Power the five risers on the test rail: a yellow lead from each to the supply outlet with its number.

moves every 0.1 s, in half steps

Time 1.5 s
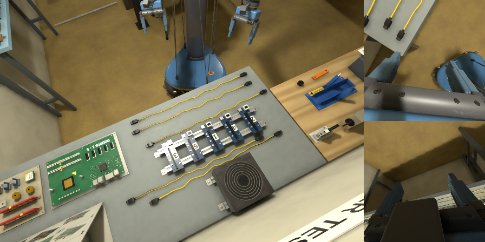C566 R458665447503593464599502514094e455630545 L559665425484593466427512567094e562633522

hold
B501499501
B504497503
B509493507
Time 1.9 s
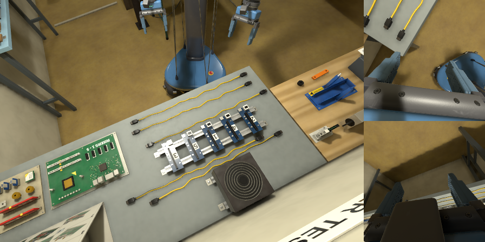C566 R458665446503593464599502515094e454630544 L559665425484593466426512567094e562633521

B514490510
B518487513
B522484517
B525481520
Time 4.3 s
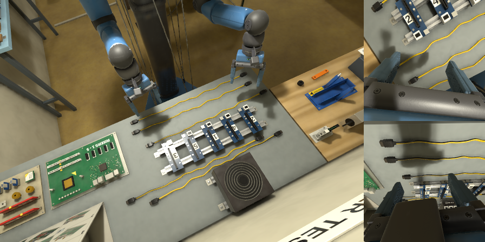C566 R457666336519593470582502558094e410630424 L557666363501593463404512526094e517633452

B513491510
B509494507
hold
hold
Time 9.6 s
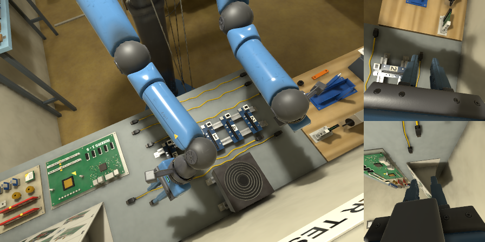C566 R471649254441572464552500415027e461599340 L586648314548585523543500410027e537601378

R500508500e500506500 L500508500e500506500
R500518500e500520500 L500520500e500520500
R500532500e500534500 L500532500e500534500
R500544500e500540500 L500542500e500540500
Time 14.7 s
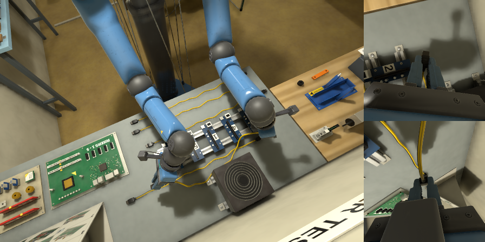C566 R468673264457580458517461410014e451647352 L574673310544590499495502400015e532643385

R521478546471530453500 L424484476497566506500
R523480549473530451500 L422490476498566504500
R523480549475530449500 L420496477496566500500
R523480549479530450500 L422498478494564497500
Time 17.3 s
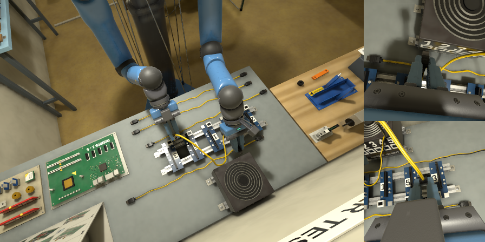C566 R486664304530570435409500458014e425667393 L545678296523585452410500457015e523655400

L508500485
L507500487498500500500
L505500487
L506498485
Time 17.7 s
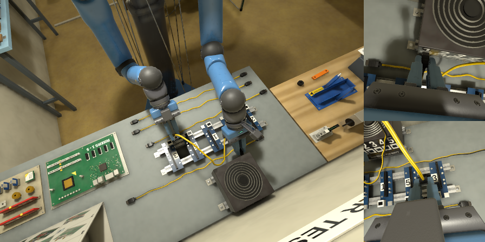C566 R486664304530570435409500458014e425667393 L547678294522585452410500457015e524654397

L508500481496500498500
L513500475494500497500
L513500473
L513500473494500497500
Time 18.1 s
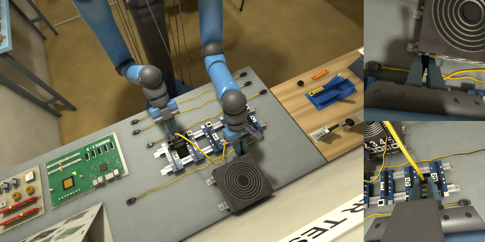C566 R485663305530570435409500458014e425667393 L547679293523585452409500458015e524653396

hold
hold
L505500487496500500500
L503500494498500500500
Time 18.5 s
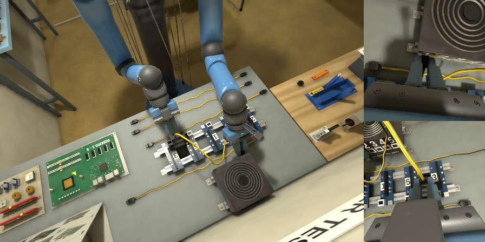C566 R485663304530570435409500458014e425667393 L547679293523585452409500458015e524653396

L500498498
L498498502
L498498502
hold
hold
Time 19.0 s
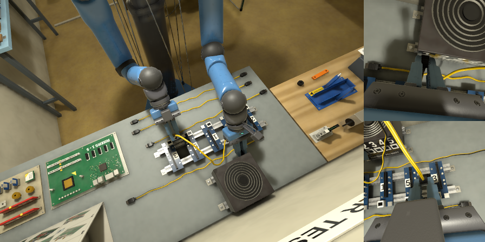C566 R486664304530570435409500458014e425667393 L547679293523585452409500458015e524653396

L498498502500500500510
L498498502500500500505
hold
hold
hold
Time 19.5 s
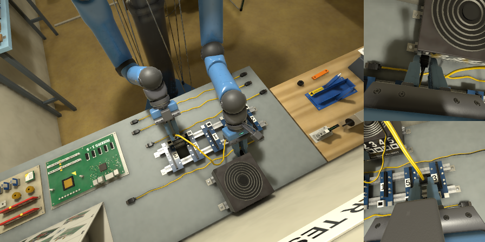C566 R486664304530570435409500458014e425667393 L547678293523585452409500458020e524653397

hold
hold
hold
L497492506
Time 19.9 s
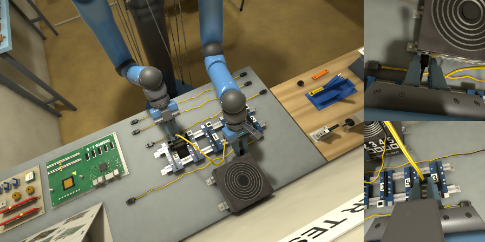C566 R486664304530570435409500458014e425667393 L547678293523585452409500458020e524653397

L495482512
R509500507 L492466519
R520500516 L489454525500496502500
R539502528502500500500 L493448527504488504500
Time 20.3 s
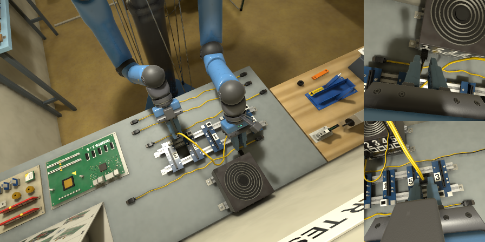C566 R489664306530570435409500458014e426667393 L545670298523585452410499456020e523654398

R556504540 L501446526505478507500
R569504548502500500500 L512452519507462509500
R577504552 L523462514511448511500
R579506555 L533480512511442511500
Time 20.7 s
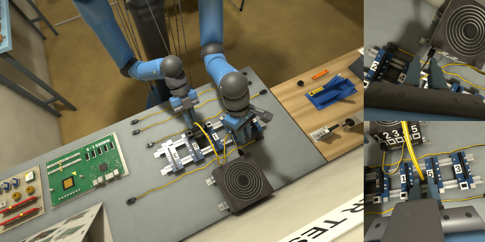C566 R505665317529571436409500458014e430666392 L548660302530589466429497429020e524650391

R575508552 L541498512509440509500
R564514543500498498500 L547514515508438505500
R551524536498498498500 L548524517508436503500
R530532521 L541532514506436499500
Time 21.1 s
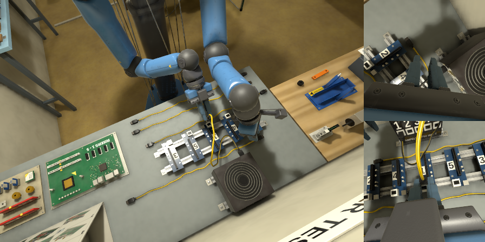C566 R518669326530570435409500458014e435666392 L559664305538592489471500404020e526644384

R513534509 L533536512505438494500
R504528502498498500500 L525544511503436490500
R500516500 L517548510501438488500
R500508502 L513548509499442486500
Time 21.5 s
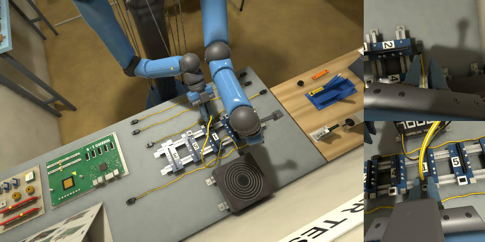C566 R518675327531569435410500457014e433666394 L564675307545589511519503402020e527639379

L511544509499450486500
L509530507499464488500
L506518503499478492500
L502508502498488496500
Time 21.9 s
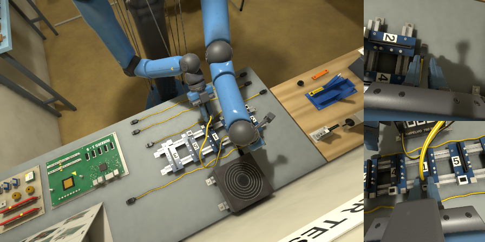C566 R519675327531569435410500457014e433666394 L566681309548585523542500409020e527634375

hold
hold
hold
R500506500
R500512500500500498500
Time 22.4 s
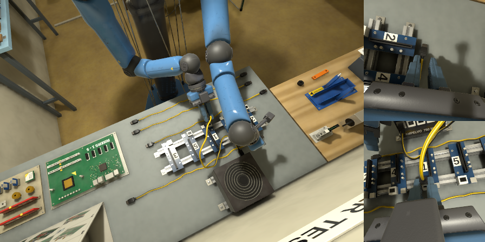C566 R519675327531569435410500457014e433666394 L566681309548585523543500410020e527634375

R500518500
R500520500
R500518502498500500500
R500514502
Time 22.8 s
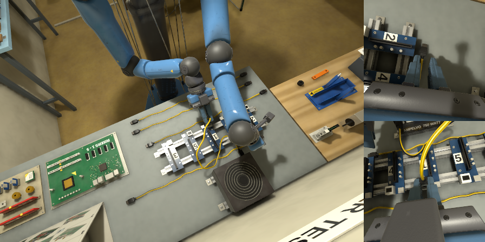C566 R519679327531569435410501457014e431666394 L566681309548585522543500410020e527634375

R500514500500500500500
R500518500502500500500
R500522498504500502500
R500528498
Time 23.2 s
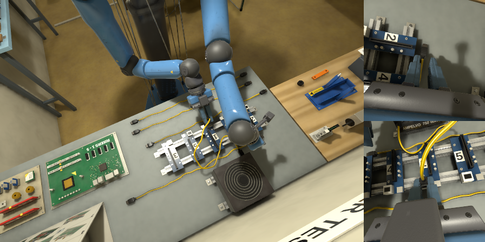C566 R519681327532568434410501457014e430666395 L565680309548585522543499410020e527634375

R500528498506500505500
R500530498
hold
R500524498
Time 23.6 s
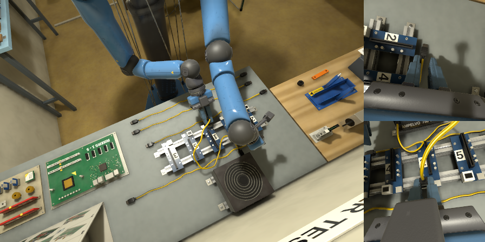C566 R519682327531568434409501458014e431666395 L565681309548585522543499410020e527634375

R500516498504500502500
R500508498502500500500
R500502498
R500496498
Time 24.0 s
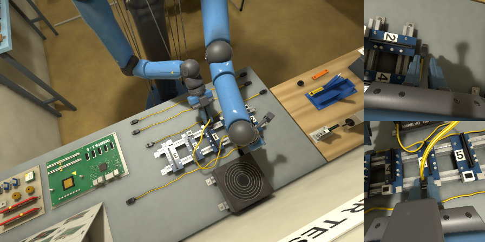C566 R519682327531569434409501458014e430667395 L566681309548585522543500410020e527634375

R500496500500500500500
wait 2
R500496500498500500510
R500496500498500500505
hold
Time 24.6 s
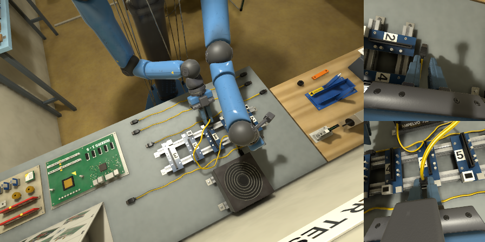C566 R519682327531569435409500458014e431667395 L566681309548585522543500410020e527634375

hold
hold
R500500500500500500500
hold
hold
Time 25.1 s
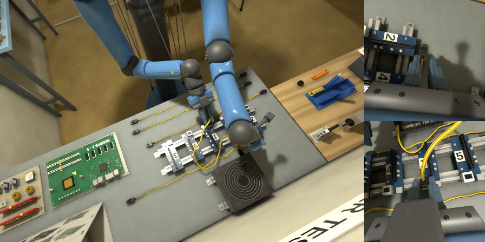C566 R519682327531569434409501458019e431666395 L566681309548585522543500410020e527634375

hold
R495494508
R492486515
R488474523
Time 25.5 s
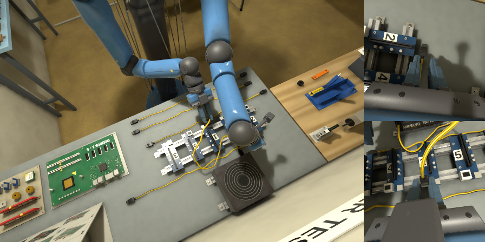C566 R518680329531569434409501458019e430667395 L566681309548585522543500410020e527634375

R483464528500500502500
R476456522499498510500
R469448507496494520500
R458440477492488533500
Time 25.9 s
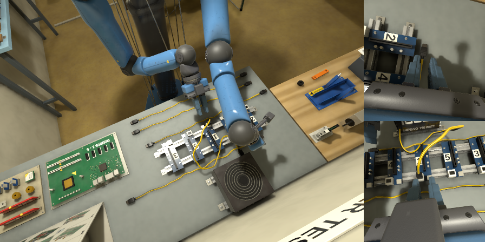C566 R511669332526570434412490454019e430667395 L566681309548585522543500410020e527634375

R449438450491486547500
R443448432494484556500
R438460421496482558500
R433480412500480560500
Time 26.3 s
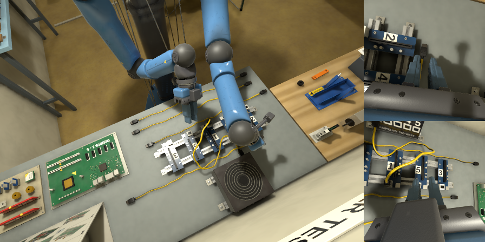C566 R499659316505574433431454444019e440664388 L566681309548585522543500410020e527634375

R429496410504478561500
R427506408508478559500
R427510408512478558500
R427512408516478556500
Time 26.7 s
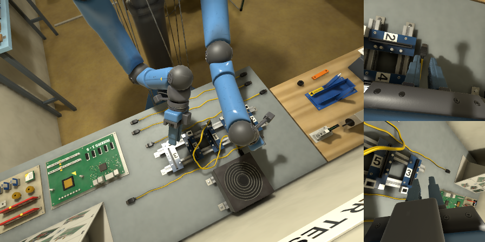C566 R483660296482576438467436431019e444662378 L566681309548585522543500410020e527634375

R427512408520478556500 L500500500
R429510410522478555500
R431512412527478551500
R432520416531478548500
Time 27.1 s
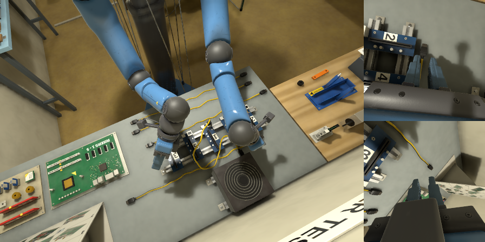C566 R467663276461576448505446416019e447656365 L566681309548585522543500410020e527634375

R438530421534478544500
R441548429536478542500
R446562436538478540500
R452566443538480536500
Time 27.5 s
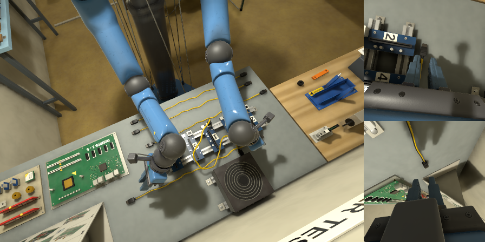C566 R455674261444574462532477408019e448649352 L566681309548585522543500410020e527634375

R459562449537482530500
R472548465528486521500
R482530478517490512500
R491514489
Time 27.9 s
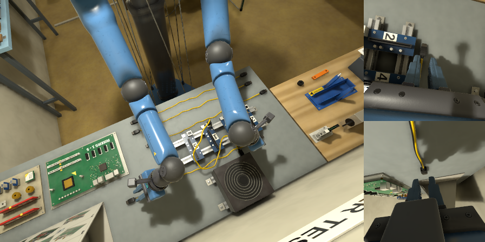C566 R449684254437572471542500409019e449641343 L566681308548585522543500410020e527634375

hold
hold
R502500500500500500500
hold
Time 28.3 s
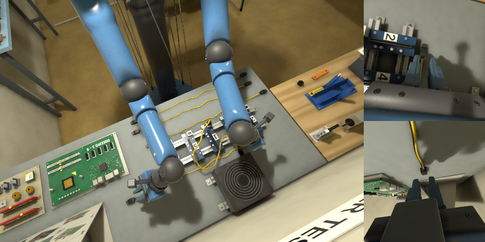C566 R449684254437572471542500409019e449641342 L566681309548585522543500410020e527634375

hold
R492506497500500500507 L504508502
R485514494 L509518507
R479524492 L515530510
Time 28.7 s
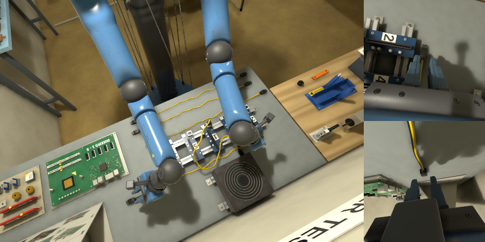C566 R447686253437572471542500409026e449641342 L567684309548585522543500410020e528635375

R473530489 L517536510
R473528487 L517534510
R477524490 L513528507
R485518494 L510518505
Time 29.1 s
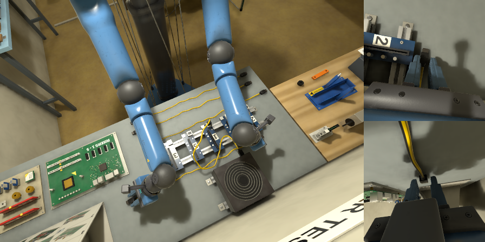C566 R441692250437572471542500409026e446641340 L570691311548585523543500410020e529636377

R488512497 L506510503
R494504497 L504508500
L506506499
L506506499
